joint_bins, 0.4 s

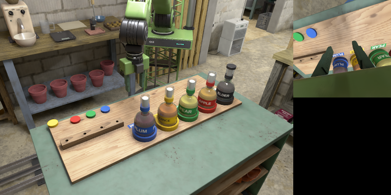R joints 3 44 89 0 47 -44, 941 -39 119, 0 0 -100, -66 75 0, 57. Torso joints 649. Base. Camera 1735 123 638, -81 -11 -58, -15 99 2

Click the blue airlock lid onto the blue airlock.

146 144 108 128 132 110 139 128 128 128 128
